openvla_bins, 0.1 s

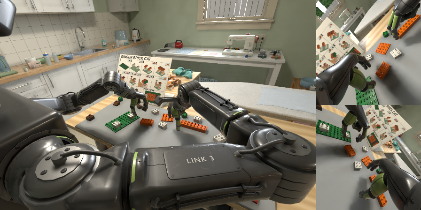R 75 73 678, 4 85 53, -22 -51 83, 77, tips 15 1 125, 24 93 125, 6 93 125, -10 41 66, -21 40 59. L -91 31 769, 5 85 52, -67 42 -61, 45, tips 15 -17 124, 23 -76 125, 6 -77 125, -10 -40 66, -22 -39 60. Base. Camera 490, -6 -86 -51

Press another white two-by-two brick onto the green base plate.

146 130 123 128 136 134 204 128 128 128 128 128 128 128 128 128 128 128 128 128 128 128 146 132 121 128 128 128 119 128 128 128 128 128 128 128 128 128 128 128 128 128 128 128 128 128 128
